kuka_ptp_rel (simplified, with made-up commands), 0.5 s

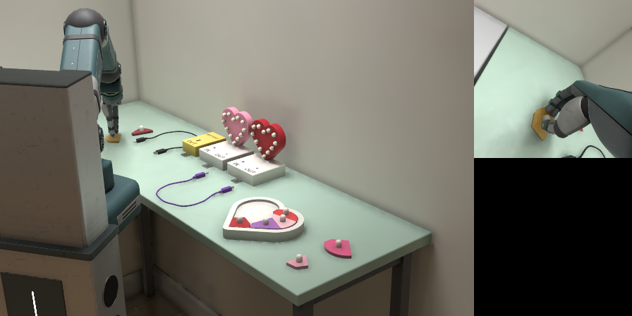R joints -21 54 72 21 0, 711 260 31, -8 -3 -100, 93 35 -9, 16, tips 15 31 124, 24 63 126, 7 62 126. Torso joints 558. Base. Camera -1164 -742 775, 88 28 -38, 29 -96 -3

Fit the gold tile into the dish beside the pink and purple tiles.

PTP_REL {A1 -0.02, A2 0.51, A3 -0.19, A4 -0.33, A5 0.02}
GRIP(9.2)
SET_thumb({thumb_x -0.1, thumb_y 5.6, thumb_z -0.8})
SET_index({index_x 0.0, index_y -6.1, index_z 0.0})
SET_middle({middle_x 0.0, middle_y -6.1, middle_z -1.0})
